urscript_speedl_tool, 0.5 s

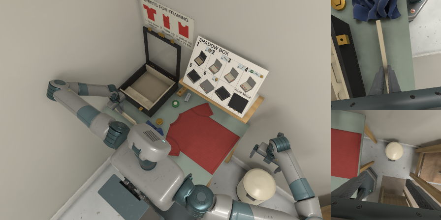R 411 1286 381, 0 100 0, 78 0 -63, 128. L -452 1490 856, 0 100 0, -66 0 -75, 11. Base. Camera 1565, -8 87 49, 100 9 0

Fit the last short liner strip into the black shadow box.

speedl(in_tool([0.000, 0.000, 0.000, 0.00, 0.00, 0.00]), a=5) # right
rq_move(0) # right
speedl(in_tool([0.003, -0.002, -0.073, 0.00, 0.00, 0.00]), a=5) # left
rq_move(255) # left
set_base([0.000, 0.000, 0.000])
